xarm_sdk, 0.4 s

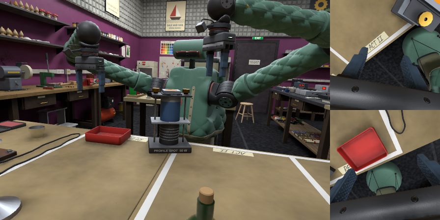R 718 -180 201, 0 0 -100, 0 -100 0, 110. L 604 286 281, 0 1 -100, -63 -78 -1, 60. Base. Camera 1277 449 280, -87 -45 -19, -47 88 4
right.set_servo_cartesian([717.6, -180.1, 200.9, 179.9, 0.1, 0.0])
right.set_gripper_position(850)
left.set_servo_cartesian([604.2, 286.1, 281.0, -179.6, 0.1, -39.2])
left.set_gripper_position(467)
base.move(0.0, 0.0, 0.0)

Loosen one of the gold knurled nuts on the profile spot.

right.set_servo_cartesian([717.7, -180.6, 200.5, 179.9, 0.1, 0.0])
left.set_servo_cartesian([587.0, 208.9, 295.8, -180.1, -0.1, -52.8])
base.move(0.0, -0.1, 0.0)
